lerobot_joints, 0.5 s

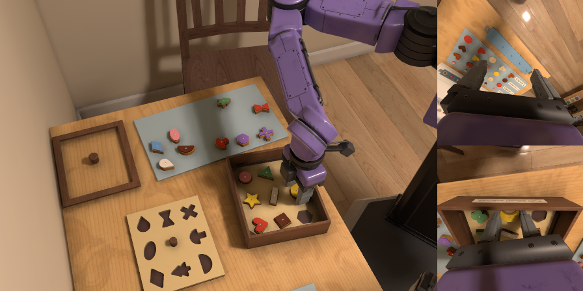R joints 86 84 85 128 -65 -101 106, 386 -317 828, 0 0 -100, 51 86 0, 41. L joints 132 -9 36 53 9 -99 65, 581 5 1028, 0 0 -100, 0 100 0, 94. Torso joints 669. Base. Camera 921 -141 1694, -49 -36 -80, -59 80 0
{"right_j1.pos": 86.5, "right_j2.pos": 83.6, "right_j3.pos": 84.7, "right_j4.pos": 128.2, "right_j5.pos": -64.7, "right_j6.pos": -100.5, "right_j7.pos": 106.4, "right_grip.pos": 44, "left_j1.pos": 131.6, "left_j2.pos": -8.7, "left_j3.pos": 36.4, "left_j4.pos": 53.2, "left_j5.pos": 8.7, "left_j6.pos": -98.6, "left_j7.pos": 64.6, "left_grip.pos": 100, "t1.pos": 669.0, "forward.pos": 0.0, "left.pos": 0.0, "turn_left.pos": 0.0}

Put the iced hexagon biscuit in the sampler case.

{"right_j1.pos": 94.0, "right_j2.pos": 84.3, "right_j3.pos": 88.1, "right_j4.pos": 129.0, "right_j5.pos": -52.0, "right_j6.pos": -111.5, "right_j7.pos": 111.5, "right_grip.pos": 44, "left_j1.pos": 131.5, "left_j2.pos": -8.7, "left_j3.pos": 36.4, "left_j4.pos": 53.1, "left_j5.pos": 8.7, "left_j6.pos": -98.6, "left_j7.pos": 64.6, "left_grip.pos": 100, "t1.pos": 669.0, "forward.pos": 0.2, "left.pos": 0.0, "turn_left.pos": 0.0}
